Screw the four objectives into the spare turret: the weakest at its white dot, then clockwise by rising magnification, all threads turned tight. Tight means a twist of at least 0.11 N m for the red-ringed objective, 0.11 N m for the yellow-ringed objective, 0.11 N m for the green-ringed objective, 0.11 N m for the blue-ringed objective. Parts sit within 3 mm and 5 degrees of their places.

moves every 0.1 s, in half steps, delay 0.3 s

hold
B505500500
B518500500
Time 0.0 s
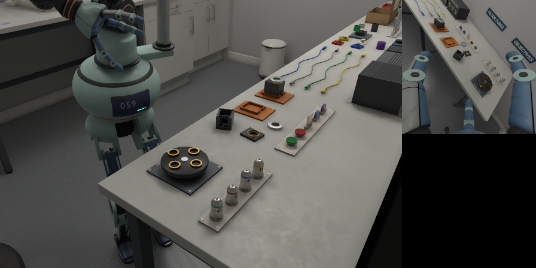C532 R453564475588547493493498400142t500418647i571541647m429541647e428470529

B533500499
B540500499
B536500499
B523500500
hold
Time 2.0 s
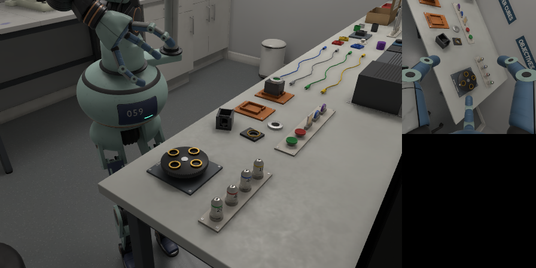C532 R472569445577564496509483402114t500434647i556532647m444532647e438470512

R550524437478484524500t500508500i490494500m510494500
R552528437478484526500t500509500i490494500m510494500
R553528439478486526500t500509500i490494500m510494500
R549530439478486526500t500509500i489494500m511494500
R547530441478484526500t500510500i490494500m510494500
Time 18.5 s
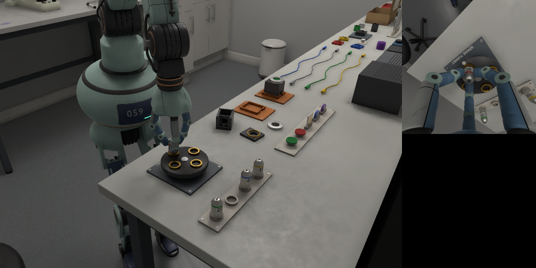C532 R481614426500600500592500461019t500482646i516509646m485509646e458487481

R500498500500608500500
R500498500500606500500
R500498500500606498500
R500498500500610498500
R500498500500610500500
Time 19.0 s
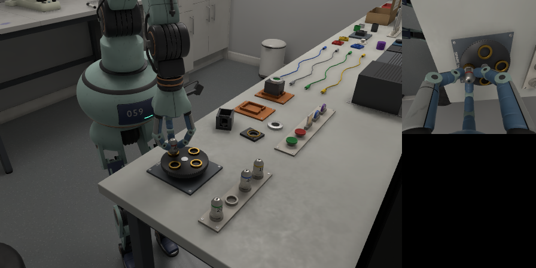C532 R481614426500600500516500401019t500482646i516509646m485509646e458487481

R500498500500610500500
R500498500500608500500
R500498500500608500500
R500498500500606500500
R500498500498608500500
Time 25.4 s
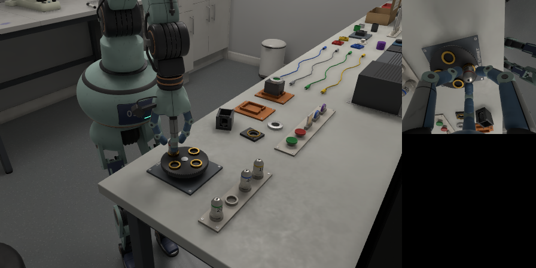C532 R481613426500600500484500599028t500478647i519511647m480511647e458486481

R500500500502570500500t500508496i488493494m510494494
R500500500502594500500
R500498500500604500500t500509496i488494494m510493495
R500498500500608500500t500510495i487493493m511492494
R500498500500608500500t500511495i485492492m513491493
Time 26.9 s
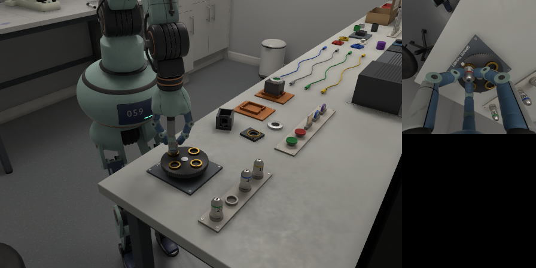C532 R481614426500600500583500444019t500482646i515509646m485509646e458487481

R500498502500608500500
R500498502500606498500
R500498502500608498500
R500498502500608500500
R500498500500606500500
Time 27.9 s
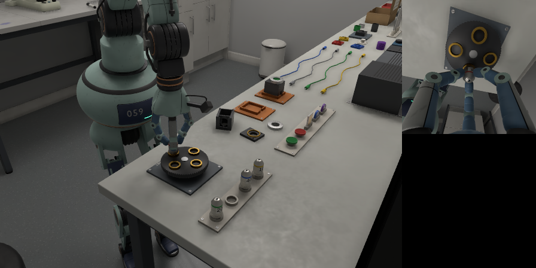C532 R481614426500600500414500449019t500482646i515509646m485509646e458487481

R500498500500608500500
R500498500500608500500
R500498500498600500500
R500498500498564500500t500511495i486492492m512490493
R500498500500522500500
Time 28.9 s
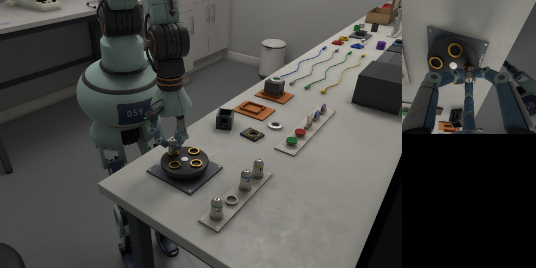C532 R481614426500600500442500581019t500482646i515509646m485509646e458487481

R500498500500454500500t500496500i504502500m497502500
R502500500500426500500t500495500i506503500m495503500
R502500500500404500500t500495500
R500500500500394500500t500497500
R500500500500392500500
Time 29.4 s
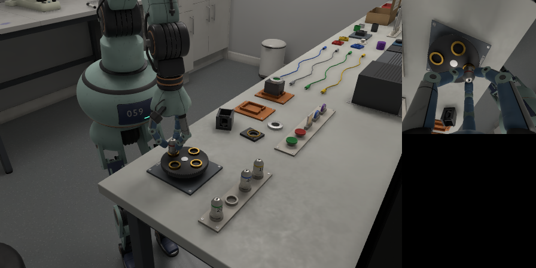C532 R481613426500600500428500569024t500479646i517510646m483510646e458487481

R500500500500392500500m499501500
R500500500500392500500
R500500500500394500500
R500500500500392500500
R500500500500390500500
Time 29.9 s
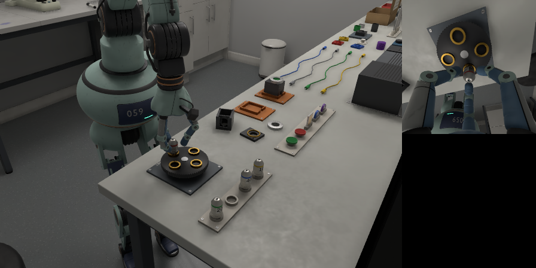C532 R481613426500600500402500480034t500475646i522513647m478512646e458487481

R500500500500392500500
R500500500500392500500
R500500500500394500500
R500500500500392502500
R500500500500392502500
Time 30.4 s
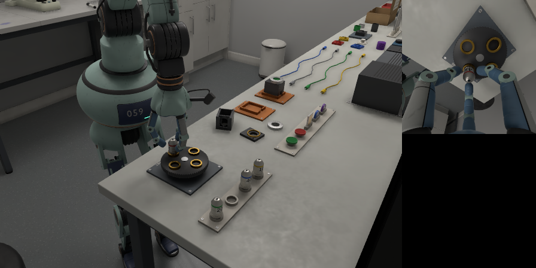C532 R481613426500600500464500407034t500475646i522513647m478513646e458487481

R500500500500394500500
R500500500500392500500
R500500500500390500500
R500500500500390500500
R500500500500392500500
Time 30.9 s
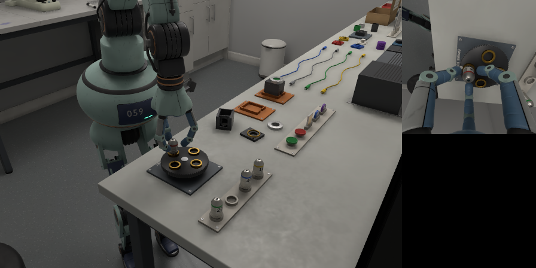C532 R481613426500600500558500419034t500475646i522513647m478513646e458487481

R500500500500394500500
R500500500500392500500
R500500500498392502500
R500500500498390502500
R500500500500392500500
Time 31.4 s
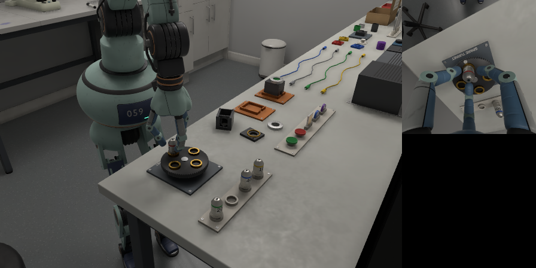C532 R481613426500600500600500507034t500475646i522513647m478513646e458487481

R500500500500394500500
R500500500500392500500
R500500502500394500500
R500500500500402500500
R500500500500436500500
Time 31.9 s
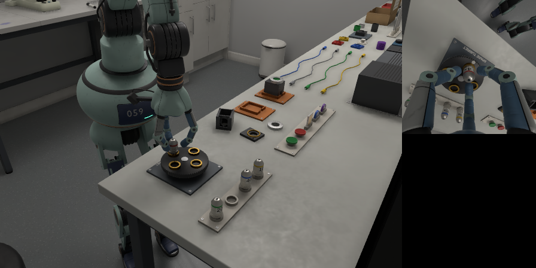C532 R481613426500600500548500588034t500475646i522513647m478513646e458487481

R500500500500478500500
R500500500500496500500
hold
hold
hold
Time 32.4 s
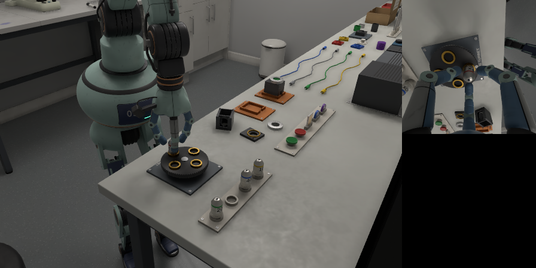C532 R481613426500600500482500598034t500475646i522513647m478513646e458487481

hold
hold
R500502500
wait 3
R500500500500502500500t500504500i495498500m504498500
R500500500500504500500
R500500500500508500500t500504500i495497500m504498500
R500500500500512500500t500504500i495497500m504497500
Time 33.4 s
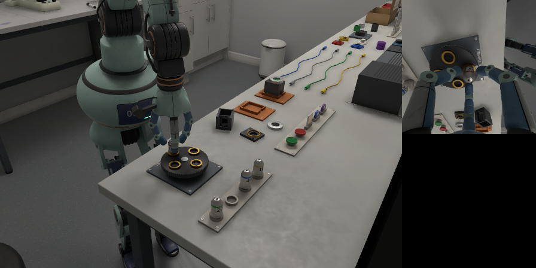C532 R481614426500600500482500598034t500475646i522513647m478513646e458487481

R500500500500524500500t500502500i499499500m502499500
R500500500500540500500t500503499i495497498m504497498
R500500500500568500500t500506497i491495495m508495496
R500500500500594500500t500504498i493496496m506496497
R500500500500604500500t500505498i491496496m506496497
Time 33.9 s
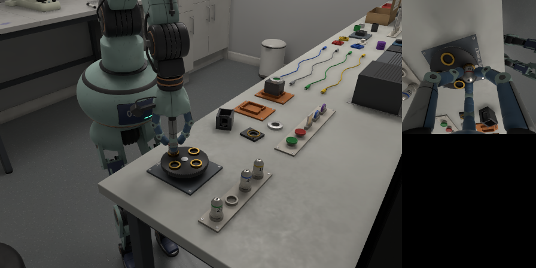C532 R481614426500600500493500600023t500480647i517510647m483510647e458487481

R500498500500608500500t500506497i490496495m508495496
R500498500500610500500t500508496i488495494m509494495
R500498500500608500500t500509496i487494493m511493494
R500498500500608500500t500510495i486493492m512493493
R500498500500608500500i485493492m513492493
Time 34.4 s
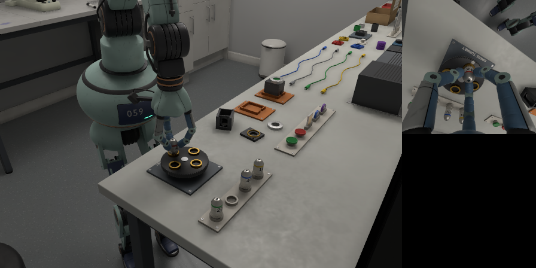C532 R481614426500600500569500573020t500481646i516508646m484509646e458487481

R500498500500608498500
R500498500500608498500
R500498500500608500500
R500498500500608500500
R500498502500606500500
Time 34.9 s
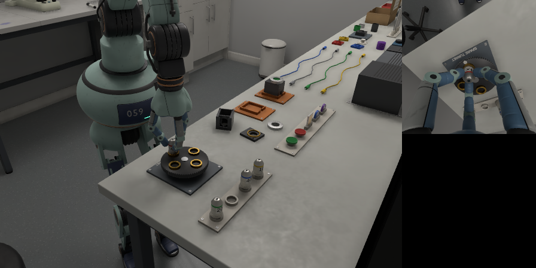C532 R481614426500600500598500481019t500482645i515508646m485509645e458487481

R500498502500608498500
R500498500500608498500
R500498500500610500500
R500498500500608500500
R500498502500608498500
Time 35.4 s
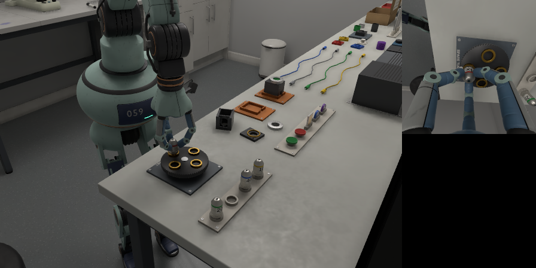C532 R481614426500600500537500407019t500482645i515509646m485509645e458487481

R500498502500606498500
R500498500500608500500
R500498500500606500500
R500498500500608498500
R500498500500610498500
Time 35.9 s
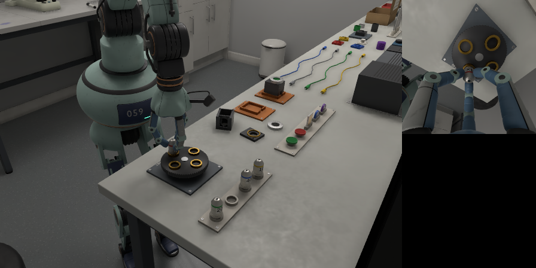C532 R481614426500600500440500420019t500482645i515509646m485509645e458487481

R500498502500608500500
R500498502500608500500
R500498500500608500500
R500498500500606500500
R500498500500602500500
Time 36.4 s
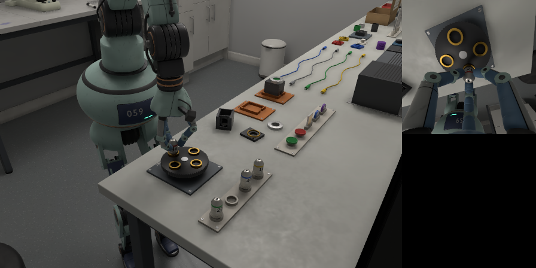C532 R481614426500600500400500506019t500482645i515509646m485509645e458487481

R500498500500562500500
R500496500500524500500
Rt500508497i488495494m511494494
Rt500506498i490496496m508495496
hold
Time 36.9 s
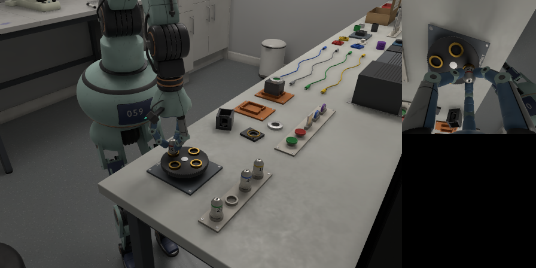C532 R481614426500600500441500581019t500482645i515509646m485509645e458487480

R500498500i490496495
R500498500
R500496500
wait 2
R500496500500498500500t500503499i495498498m505497498
R500496500500492500500t500499500i500499500m501500500
R500496500500474500500t500498500i502501500m498501500
R500498500500452500500t500496500i504502500m497502500
R500500500500426500500t500496500m497502500
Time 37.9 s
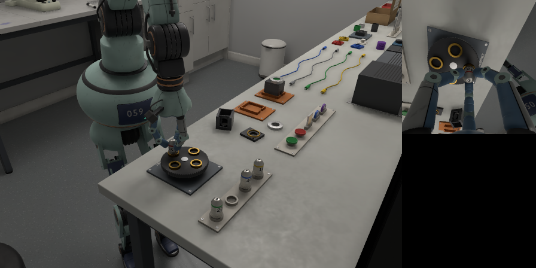C532 R481614426500600500442500581020t500481646i516509646m484509646e458487480

R500500502500406500500t500497500m497502500
R500500502500394500500t500498500i503502500
R500500500500394500500t500498500m498501500
R500500500500390500500
R500500500500390500500
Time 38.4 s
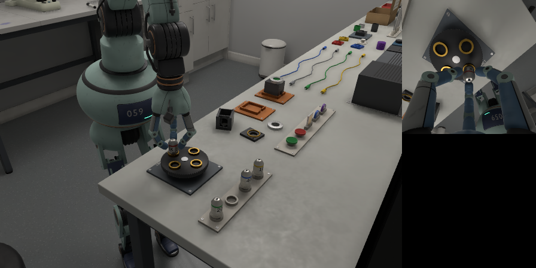C532 R481613426500600500408500540029t500477646i520511647m481511646e458487481

R500500500500392500500m499501500
R500500500500394500500
R498500500500394500500
R500500500500392500500
R500500500500392500500
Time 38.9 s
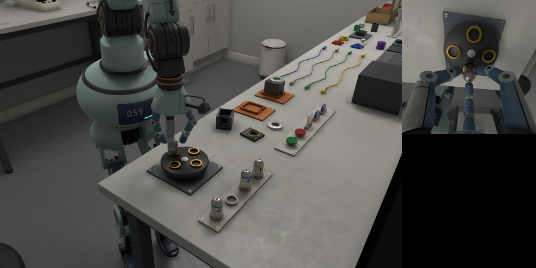C532 R481613426500600500417500444033t500475646i522513647m479512646e458487481

R500500500500390500500
R500500500500394500500
R500500500500392500500
R500500500500394502500
R500500500500392502500
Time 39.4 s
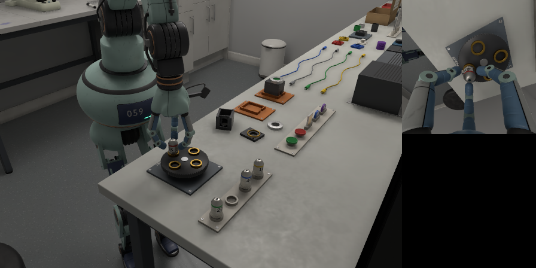C532 R481613426500600500503500400034t500475646i522513647m478513646e458486481

R500500500500392500500
R500500500500392500500
R500500500500394500500
R500500500500392500500
R500500500500392500500
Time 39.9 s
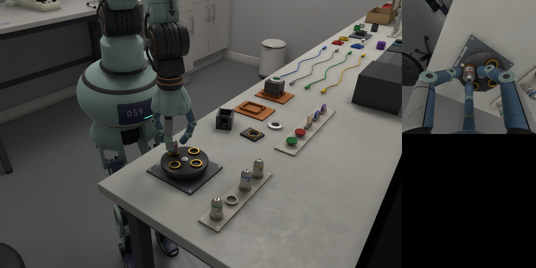C532 R481613426500600500586500449034t500475646i522513647m478513646e458487481

R500500500500392500500
R500500500498392500500
R500500500498394500500
R500500500500392502500
R500500500500394502500
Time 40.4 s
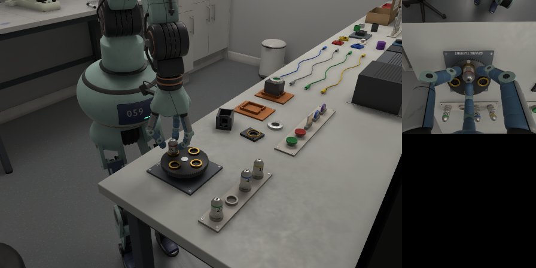C532 R481613426500600501589500546034t500475646i522513647m478513646e458487481

R500500500500392500500
R500500500500400500500
R500500500500436500500
hold
hold
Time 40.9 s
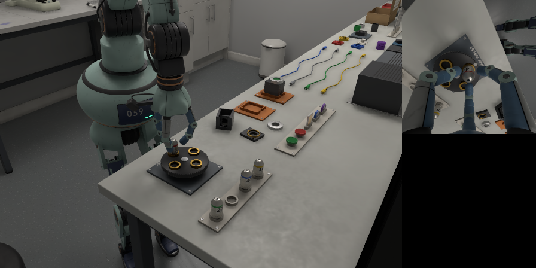C532 R481613426500600500510500600034t500475646i522513647m478513646e458487481

hold
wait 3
R500502500
hold
hold
hold
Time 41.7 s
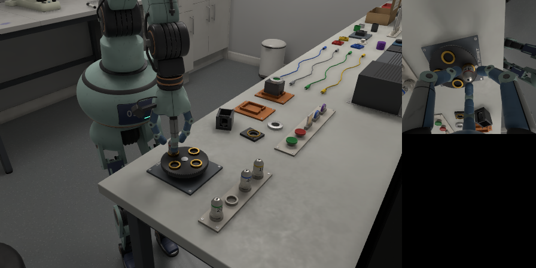C532 R481613426500600500482500598034t500475646i522513647m478513646e458487481

R500500500500502500500t500504500i496498500m504498500
R500500500500504500500
R500500500500506500500i496498500
R500500500500512500500t500504500i496497500m504497500
R500500500500524500500i496497500
R500500500500540500500t500504500m504497500
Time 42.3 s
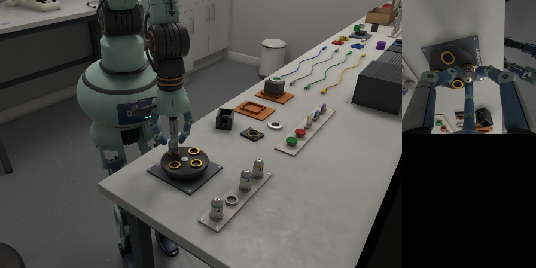C532 R481614426500600500483500599029t500478646i520512647m480512646e458487481

R500500500500566500500t500503499i495498498m504498498
R500500500500588500500t500510495i487493492m513493493
R500500500500596500500t500516492i479489487m520488487
R500500500500600500500t500514492i481491488m518488488
R500498500500598500500t500514493i481491489
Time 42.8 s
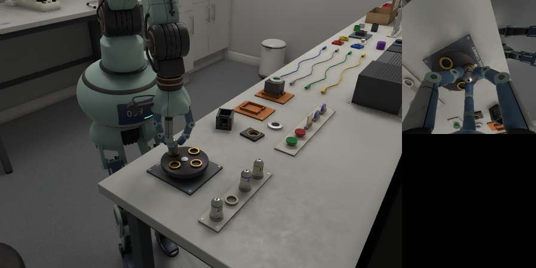C532 R481614426500600500517500599022t500481647i516509647m484510647e458487481

R500498500500598500500i480491488m518488488
R500498500500600500500t500515492i479490487m520487487
R500498500500598498500t500516492i478490487m520486487
R500498500500602498500
R500498500500600500500
